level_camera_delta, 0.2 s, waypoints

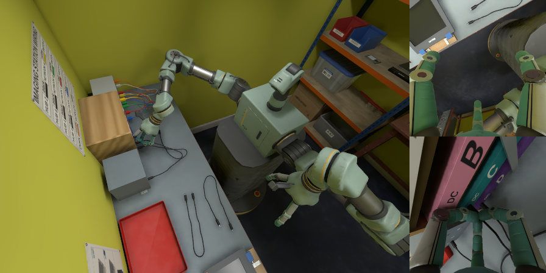R -256 826 514, -53 79 -30, 69 61 39, 1, tips 0 -6 130, 8 5 133, -9 5 133. L 316 588 173, 0 100 0, -50 0 87, 142, tips 0 82 147, 71 -41 147, -71 -41 147. Base. Camera 1714, 7 82 56, 100 -9 0

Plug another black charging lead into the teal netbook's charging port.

R491500496500500501499t500501499i488493492m511494492 L500500500500500500500 B500500500
